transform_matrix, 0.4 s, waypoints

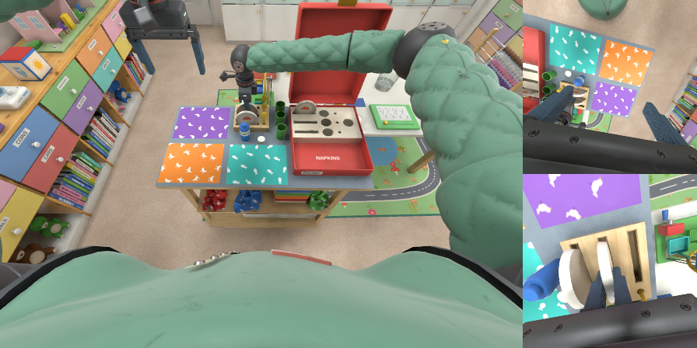R 805 64 836, 0 0 -100, 100 -1 0, 12. L 579 204 1162, 0 0 -100, 0 100 0, 110. Base. Head 0 60. Camera 131 4 1451, 49 0 -87, 0 -100 0
right matrix: 0.012 1.000 -0.001 0.805 1.000 -0.012 -0.003 0.064 -0.003 -0.001 -1.000 0.836; gripper: 0.012
left matrix: -1.000 0.000 0.002 0.579 0.000 1.000 -0.001 0.204 -0.002 -0.001 -1.000 1.162; gripper: 0.110
base: 0.000 0.000 0.000
head: 0.000 1.051

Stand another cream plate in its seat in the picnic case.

right matrix: 0.011 1.000 -0.002 0.804 1.000 -0.011 0.004 0.054 0.004 -0.002 -1.000 0.939; gripper: 0.009
left matrix: -1.000 0.000 0.002 0.579 0.000 1.000 0.000 0.204 -0.002 0.000 -1.000 1.162
